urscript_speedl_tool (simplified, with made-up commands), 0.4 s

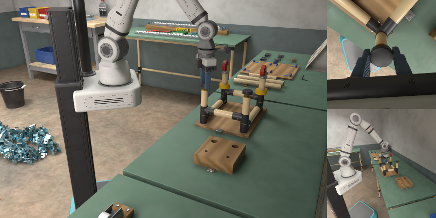R 168 425 1212, 0 100 0, 24 0 -97, 38. Base. Camera 614, -1 40 92, 100 2 0

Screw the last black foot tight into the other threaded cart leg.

speedl(in_tool([0.001, 0.001, 0.001, 0.00, -0.01, 0.82]), a=5)
rq_move(187)
set_base([0.000, 0.000, 0.000])
